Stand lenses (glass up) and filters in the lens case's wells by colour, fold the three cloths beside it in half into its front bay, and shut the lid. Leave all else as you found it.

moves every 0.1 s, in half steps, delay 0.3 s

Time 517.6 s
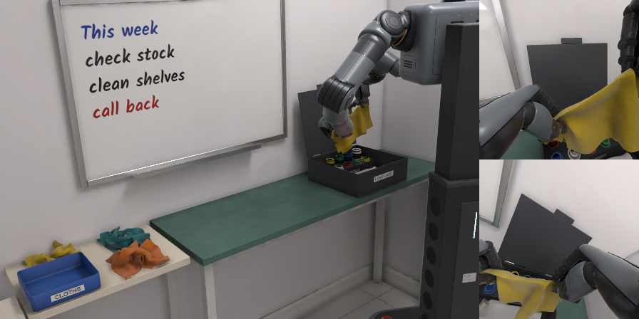C519 R622614740495600504462494592000t516538623i524552625m506550625r487548621e708522738 L592640726536582544559516421000t516463624i524449625m506449626r487452621e569575605

R494518496498474496500 L487490480486504513500
R496518496496478498500 L489490482486504513500
R498518496496480498500 L493492484486504513500
R500518498498482498500 L495492484484504513500
R502518498498484498500 L497492486484504513500
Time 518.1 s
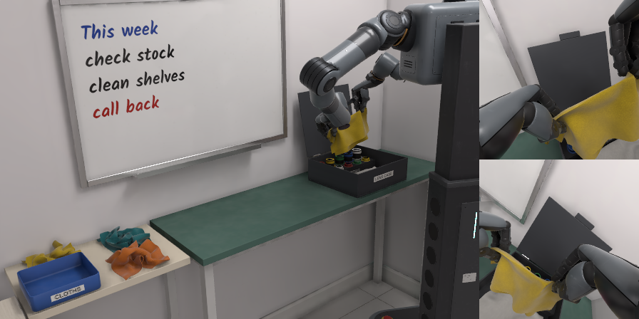C519 R620619738498600501440498580000t516538623i524552625m506550625r487548621e710523739 L587638720527591531554512417000t516462623i524449625m506449626r487452621e558561608

R500518500498488498500 L496492488486504511500
R500516500498490498500e498504500 L498492490488504512500
R500516498e496504500 L500492490488504512500
R502516498500498500500e496508500 L500492492488504512500
R502514498 L500492492488504510500
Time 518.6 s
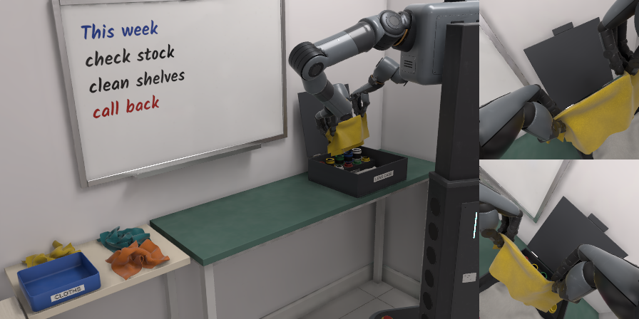C519 R620624738501600499429501570000t516538623i524552625m506550625r487548621e710524739 L586636715516597517550507413000t515461623i524449625m506448626r487452621e551552615

R500514500 L500494492488502510500
R500512500 L500494492490502510500
R500510498 L500494494492504508500
R500508498 L500496496494502506500m500515492
R500506500 L500498496494502506500
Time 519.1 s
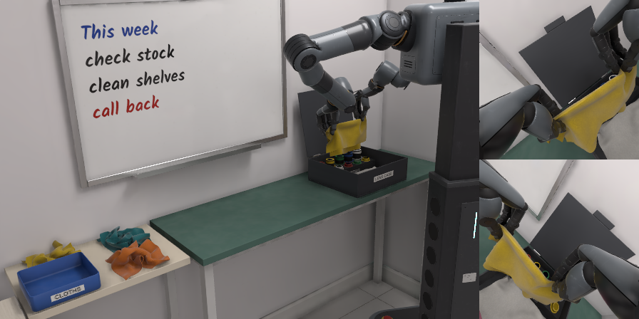C519 R620628738501600499429501570000t516538623i524552625m506550625r487548621e709527739 L586634713508599507547502412000t515461623i524449625m506448626r487452621e548547621

R502504500 L502498498
R502502500 L502498498498500502500
hold
hold
R500500500
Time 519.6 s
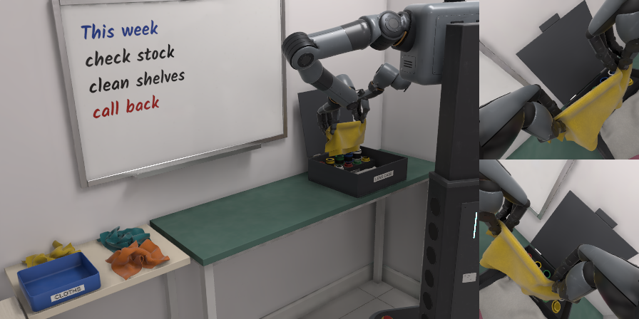C519 R620630737501600499429501570000t516538623i524552625m506550625r487548621e709528739 L586634712504600502546500411000t515461623i524449625m506448626r487452621e547546623

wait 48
R500500500e514522503
Re536554505
Re552576504
Re550590496
R500500500e548596488
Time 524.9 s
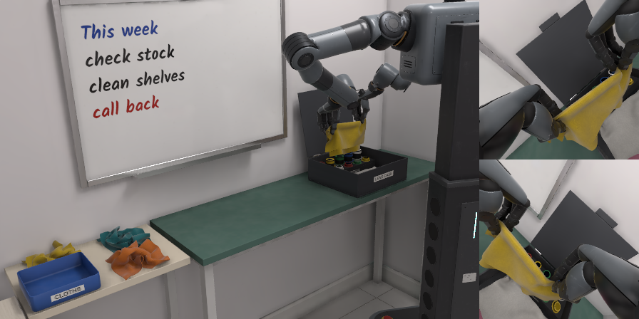C519 R620630737501600499429502570000t516538623i524552625m506550625r487548621e713534740 L585634712504600502546500411000t515461623i524449625m506448626r487452621e547546623

Re543594480 L500498500
R500500500e537592473
Re531592465
Re524592457
Re518590449
